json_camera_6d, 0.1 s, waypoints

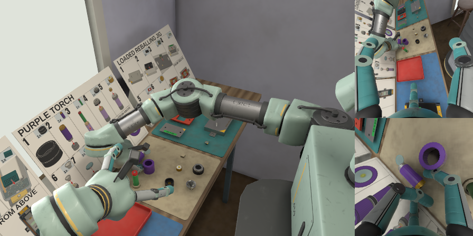R -148 145 1080, 29 32 90, -36 91 -20, 43, tips 0 28 103, 26 15 147, -26 15 147. L -97 140 662, 25 1 97, 96 11 -25, 142, tips 0 82 147, 71 -41 147, -71 -41 147. Camera 794, -1 -79 -61
{"right": {"position": [-0.148, 0.145, 1.080], "rotation": [0.886, 0.270, -0.377, -0.363, 0.910, -0.202], "gripper": 0.043, "thumb": [0.000, 0.028, 0.103], "index": [0.026, 0.015, 0.147], "middle": [-0.026, 0.015, 0.147]}, "left": {"position": [-0.097, 0.140, 0.662], "rotation": [0.108, -0.994, -0.022, 0.963, 0.111, -0.247], "gripper": 0.142, "thumb": [0.000, 0.082, 0.147], "index": [0.071, -0.041, 0.147], "middle": [-0.071, -0.041, 0.147]}}

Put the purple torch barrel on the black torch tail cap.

{"right": {"position": [-0.149, 0.145, 1.080], "rotation": [0.887, 0.269, -0.376, -0.362, 0.910, -0.203], "gripper": 0.041, "thumb": [0.000, 0.029, 0.102], "index": [0.024, 0.013, 0.147], "middle": [-0.024, 0.014, 0.147]}, "left": {"position": [-0.097, 0.140, 0.662], "rotation": [0.110, -0.994, -0.022, 0.963, 0.112, -0.246], "gripper": 0.142, "thumb": [0.000, 0.082, 0.147], "index": [0.071, -0.041, 0.147], "middle": [-0.071, -0.041, 0.147]}}
